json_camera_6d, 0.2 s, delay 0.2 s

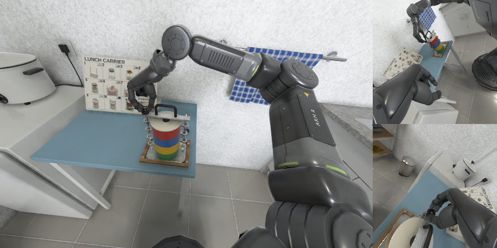R -141 -57 422, -8 74 67, -100 -10 -2, 12, tips 15 33 124, 24 60 125, 7 60 125, -10 40 66, -21 39 59. L -470 97 110, -7 74 67, -70 44 -56, 5, tips 15 -32 124, 15 -62 126, 6 -43 74, -10 -40 66, -22 -39 59. Base. Head -31 35. Camera 1285, 8 -74 -66
{"right": {"position": [-0.141, -0.057, 0.422], "rotation": [-0.053, 0.665, -0.745, -0.995, -0.097, -0.015], "gripper": 0.012, "thumb": [0.015, 0.033, 0.124], "index": [0.024, 0.060, 0.125], "middle": [0.007, 0.060, 0.125], "ring": [-0.010, 0.040, 0.066], "little": [-0.021, 0.039, 0.059]}, "left": {"position": [-0.470, 0.097, 0.110], "rotation": [0.715, 0.505, -0.484, -0.696, 0.444, -0.565], "gripper": 0.005, "thumb": [0.015, -0.032, 0.124], "index": [0.015, -0.062, 0.126], "middle": [0.006, -0.043, 0.074], "ring": [-0.010, -0.040, 0.066], "little": [-0.022, -0.039, 0.059]}, "base": [0.000, 0.000, 0.000], "head": [-0.548, 0.604]}

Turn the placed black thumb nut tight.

{"right": {"position": [-0.142, -0.052, 0.424], "rotation": [-0.784, 0.365, -0.501, -0.616, -0.556, 0.558], "gripper": 0.012, "thumb": [0.015, 0.033, 0.124], "index": [0.023, 0.060, 0.125], "middle": [0.006, 0.060, 0.126], "ring": [-0.010, 0.041, 0.066], "little": [-0.022, 0.040, 0.059]}, "left": {"position": [-0.471, 0.097, 0.111], "rotation": [0.715, 0.505, -0.483, -0.695, 0.443, -0.566], "gripper": 0.006, "thumb": [0.015, -0.032, 0.124], "index": [0.015, -0.062, 0.126], "middle": [0.006, -0.044, 0.074], "ring": [-0.010, -0.040, 0.067], "little": [-0.021, -0.039, 0.060]}, "base": [0.000, 0.000, 0.000], "head": [-0.548, 0.604]}
